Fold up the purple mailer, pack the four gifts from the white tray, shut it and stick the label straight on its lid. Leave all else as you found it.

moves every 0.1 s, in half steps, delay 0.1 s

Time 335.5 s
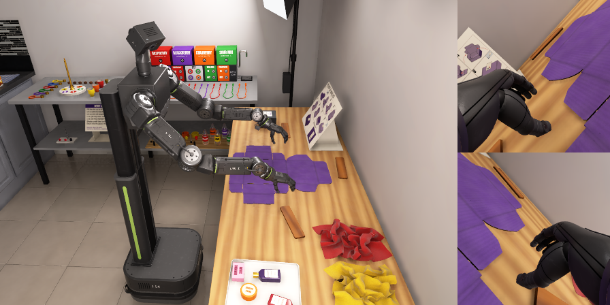C530 R557743581522597503596477514050t513509605i518571606m503572605r490571602l477572592e453688562 L565743693522597494406522527050t513491605i518429606m503428605r490428602l477428592e460697712

R493494502
hold
hold
hold
R497522503 L497522503
R496546505500498500500 L496544505
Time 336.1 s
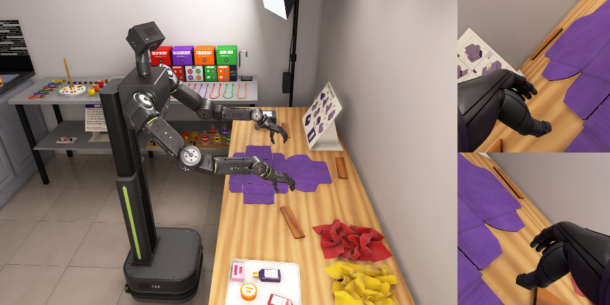C530 R556743581522597503596477514050t513508605i518570606m503571605r490571602l477572592e453688561 L564743693522597494406523527050t513492605i518430606m503429605r490429602l477428592e459697713

R493558505 L492556504
R487552503 L486550504
R471534505 L469534503
R451518504 L452518502
R435504504 L436504502
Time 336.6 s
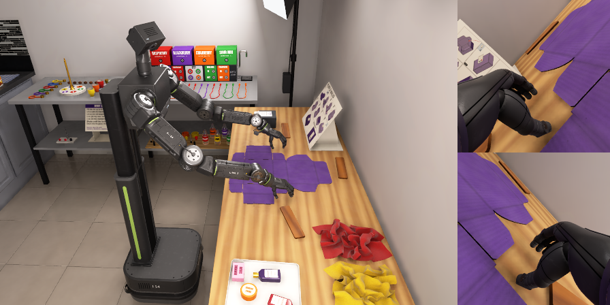C530 R555752581522597504596477515049t513508605i518570606m503571605r490571602l477572592e453690565 L563752694522597494406523527050t513492605i518430606m503429605r490429602l477428592e459698711

R428504503 L429504505t500503500
R429502505t500495500 L428502506t500504500
R435498504t500494500 L435498504
R461472504t500493500 L460472501t500505500
R481446508500502500500t500493500 L487446494502504501500t500505500
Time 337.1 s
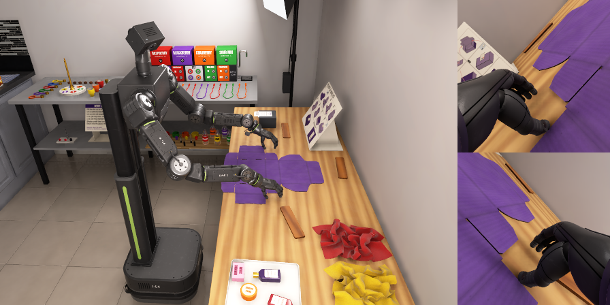C530 R542753582522597503596477514046t512511604i518570606m503571605r490571602l477572592e441696557 L550752695522597494406523527047t513489604i518430606m503429605r490429602l477428592e445707717

R478434531501504496500t500497500 L496438479503516503500t500502500
R456444557501506493500t500501500 L490452461505530504500t500499500
R430462580500508490500e447538506 L478472448505540507500
R414474593500510487500t500502500e436548518 L470486442507546508500
R406482597501512486500 L467496440507548508500
